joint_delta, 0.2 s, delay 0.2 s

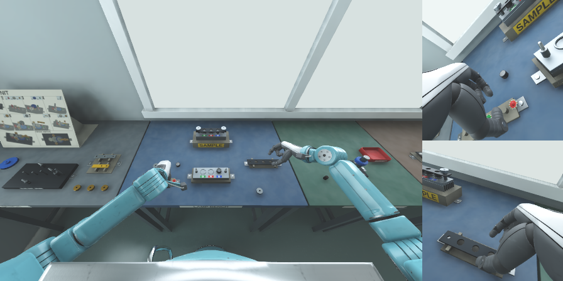R joints 15 41 -14 90 64 -51 14, 500 -287 61, 0 51 -86, 100 0 0, 27, tips 15 18 124, 15 76 126, 7 44 74. L joints 14 31 -44 121 -6 -87 60, 404 182 47, 5 6 -100, -98 -19 -6, 14, tips 17 -26 106, 17 -67 108, 6 -44 75. Torso joints 401. Base. Head 0 48. Camera 118 0 606, 67 0 -74, 0 -100 0

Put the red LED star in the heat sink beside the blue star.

R511510510453551501442500t500500500i500500500m500500499 L476532523515526545511499t500500500i500500500m500500500 B500500500
